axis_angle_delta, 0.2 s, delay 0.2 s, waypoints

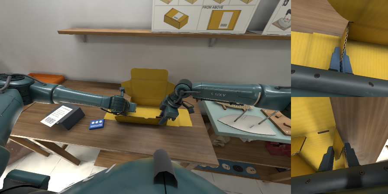R 416 -29 48, -8 31 -95, -100 -8 5, 28. L 496 161 18, 61 -2 -79, -3 -100 0, 2. Base. Head 8 42. Camera 110 10 473, 74 10 -67, 14 -99 0

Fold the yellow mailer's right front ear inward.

right position: 0.9 -1.0 3.7; rotation: -0.03 -0.95 -0.31 3.2; gripper: 3.5
left position: -0.3 0.3 -1.8; rotation: 0.08 0.99 0.12 1.6; gripper: 0.0
base: 0.0 0.0 0.0
